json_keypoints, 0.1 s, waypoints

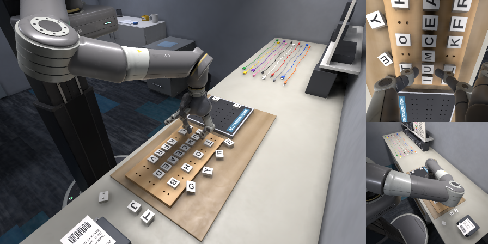R 514 89 847, 0 0 -100, -99 17 0, 37, tips 0 -32 176, 30 125 157, 0 29 178, -30 124 157. Camera 755 -492 1373, -36 71 -60, 90 44 -2
{"arm": {"points": [513.4, 88.9, 967.4, 542.1, 84.4, 847.5, 485.7, 94.1, 847.3], "thumb": [0.0, -31.5, 175.5], "index": [30.3, 124.8, 157.0], "middle": [0.0, 29.0, 177.9], "ring": [-30.3, 124.4, 156.9]}}

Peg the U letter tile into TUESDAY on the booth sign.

{"arm": {"points": [512.4, 90.6, 965.4, 540.7, 85.4, 845.6, 485.2, 94.3, 845.3], "thumb": [0.0, -31.2, 175.4], "index": [30.3, 124.2, 156.7], "middle": [0.0, 28.4, 177.9], "ring": [-30.3, 124.3, 157.0]}}
